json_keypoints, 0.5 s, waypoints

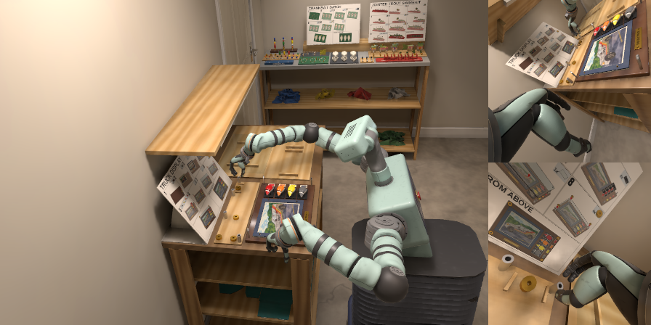R 735 -198 60, 0 0 -100, 94 -35 0, 23, tips 13 22 104, 20 57 105, 5 58 105. L 481 337 110, 0 0 -100, -82 57 0, 41, tips 13 -2 104, 12 -76 105, 6 -37 62. Base. Camera 295 1300 1085, 22 -82 -53, -97 -20 -10
{"right": {"points": [735.5, -198.3, 180.2, 714.9, -190.4, 60.3, 755.4, -205.5, 60.1], "thumb": [13.0, 21.7, 104.1], "index": [19.6, 57.3, 105.0], "middle": [5.2, 57.8, 104.7]}, "left": {"points": [480.5, 337.3, 229.6, 455.5, 354.6, 109.6, 506.0, 319.7, 109.7], "thumb": [12.6, -2.3, 104.4], "index": [12.3, -75.7, 105.3], "middle": [5.5, -36.9, 62.2]}, "base": [0.0, 0.0, 0.000]}

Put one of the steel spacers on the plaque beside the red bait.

{"right": {"points": [736.1, -197.0, 156.0, 715.8, -190.3, 35.9, 756.8, -205.2, 36.1], "thumb": [13.1, 21.4, 104.2], "index": [19.7, 57.0, 104.3], "middle": [5.2, 58.0, 104.8]}, "left": {"points": [480.4, 337.4, 229.7, 455.3, 354.8, 109.6, 506.0, 319.7, 109.7], "thumb": [12.7, -1.7, 104.4], "index": [12.2, -75.4, 105.3], "middle": [5.5, -36.9, 62.3]}}
